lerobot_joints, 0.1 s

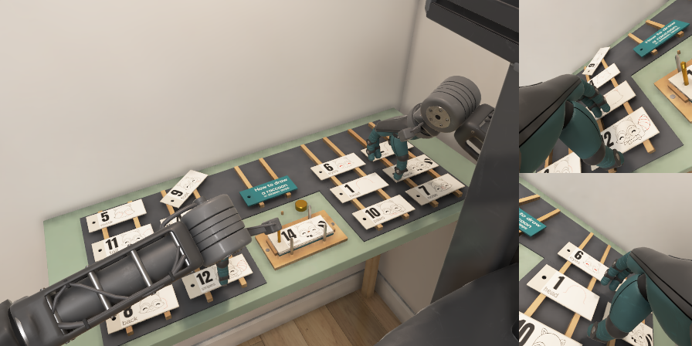R joints 30 36 -22 108 33 -83 23, 585 -248 892, 1 2 -100, 99 12 1, 61, tips 15 9 125, 24 85 126, 7 85 125, -10 40 66. L joints 63 52 -78 128 33 -87 82, 474 153 872, 2 1 -100, -99 -14 -2, 62, tips 15 -8 125, 24 -85 126, 7 -85 126, -10 -40 66. Torso joints 365. Base. Camera -22 193 1469, 75 -20 -63, -31 -95 -6
{"right_j1.pos": 29.5, "right_j2.pos": 35.5, "right_j3.pos": -21.7, "right_j4.pos": 107.9, "right_j5.pos": 33.1, "right_j6.pos": -83.4, "right_j7.pos": 22.6, "right_grip.pos": 63, "right_thumb_x.pos": 14.9, "right_thumb_y.pos": 8.9, "right_thumb_z.pos": 124.7, "right_index_x.pos": 23.9, "right_index_y.pos": 84.8, "right_index_z.pos": 125.7, "right_middle_x.pos": 6.6, "right_middle_y.pos": 84.6, "right_middle_z.pos": 125.1, "right_ring_x.pos": -9.9, "right_ring_y.pos": 40.0, "right_ring_z.pos": 65.5, "left_j1.pos": 62.7, "left_j2.pos": 51.5, "left_j3.pos": -78.3, "left_j4.pos": 128.3, "left_j5.pos": 32.6, "left_j6.pos": -87.3, "left_j7.pos": 82.4, "left_grip.pos": 64, "left_thumb_x.pos": 14.9, "left_thumb_y.pos": -8.3, "left_thumb_z.pos": 124.9, "left_index_x.pos": 24.0, "left_index_y.pos": -85.1, "left_index_z.pos": 125.6, "left_middle_x.pos": 6.6, "left_middle_y.pos": -85.1, "left_middle_z.pos": 125.5, "left_ring_x.pos": -9.7, "left_ring_y.pos": -40.2, "left_ring_z.pos": 65.7, "t1.pos": 364.8, "forward.pos": 0.0, "left.pos": 0.0, "turn_left.pos": 0.0}

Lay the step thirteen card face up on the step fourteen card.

{"right_j1.pos": 28.9, "right_j2.pos": 38.8, "right_j3.pos": -18.3, "right_j4.pos": 102.9, "right_j5.pos": 37.1, "right_j6.pos": -79.0, "right_j7.pos": 16.7, "right_grip.pos": 63, "right_thumb_x.pos": 15.0, "right_thumb_y.pos": 9.4, "right_thumb_z.pos": 124.7, "right_index_x.pos": 23.9, "right_index_y.pos": 85.6, "right_index_z.pos": 125.7, "right_middle_x.pos": 6.6, "right_middle_y.pos": 84.6, "right_middle_z.pos": 125.1, "right_ring_x.pos": -9.9, "right_ring_y.pos": 40.0, "right_ring_z.pos": 65.6, "left_j1.pos": 62.7, "left_j2.pos": 51.6, "left_j3.pos": -78.3, "left_j4.pos": 128.3, "left_j5.pos": 32.7, "left_j6.pos": -87.4, "left_j7.pos": 82.4, "left_grip.pos": 65, "left_thumb_x.pos": 14.9, "left_thumb_y.pos": -7.8, "left_thumb_z.pos": 124.9, "left_index_x.pos": 24.0, "left_index_y.pos": -85.3, "left_index_z.pos": 125.7, "left_middle_x.pos": 6.6, "left_middle_y.pos": -85.4, "left_middle_z.pos": 125.6, "left_ring_x.pos": -9.7, "left_ring_y.pos": -40.2, "left_ring_z.pos": 65.4, "t1.pos": 364.7, "forward.pos": 0.0, "left.pos": 0.0, "turn_left.pos": 0.0}
